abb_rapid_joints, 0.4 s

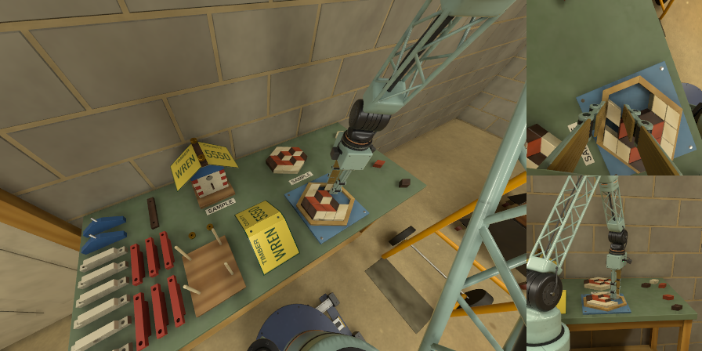R joints -22 32 124 0 24 -98, 598 233 52, 0 0 -100, -86 -50 0, 43. Torso joints 47. Base. Camera 45 251 671, 54 34 -77, 53 -85 0
MoveAbsJ [-22.3,32.0,124.0,0.1,24.1,-98.2], vmax, fine, tool0;
g_MoveTo 42.6;
Set_torso [46.6];
Set_base [0.0,0.0,0.0];

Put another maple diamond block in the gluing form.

MoveAbsJ [-22.3,31.3,123.8,0.1,24.9,-98.1], vmax, fine, tool0;
g_MoveTo 40.2;
Set_base [0.0,0.1,0.0];
